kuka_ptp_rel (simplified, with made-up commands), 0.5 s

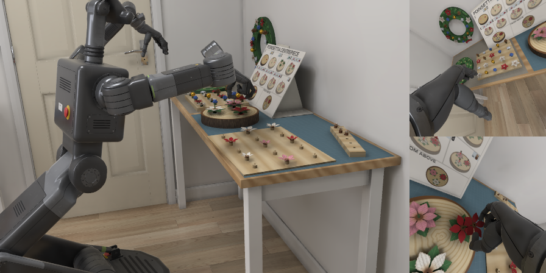R joints 111 16 -90 81 61 -102 98, 618 -83 101, -1 -3 -100, 79 -61 1, 20, tips 17 22 107, 17 69 108, 6 45 66, -10 42 59, -22 41 54. L joints 117 73 -62 102 85 -98 28, 477 395 264, 0 0 -100, -100 0 0, 96, tips 15 12 123, 21 -106 124, 4 -106 125, -13 -107 122, -28 -104 102. Torso joints 158. Base. Camera -377 -1479 501, 48 82 -30, 85 -52 -5

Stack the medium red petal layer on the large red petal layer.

R: PTP_REL {A1 -1.83, A2 -1.30, A3 -0.41, A4 -1.66, A5 -0.81, A6 1.00, A7 0.43}
R: GRIP(4.7)
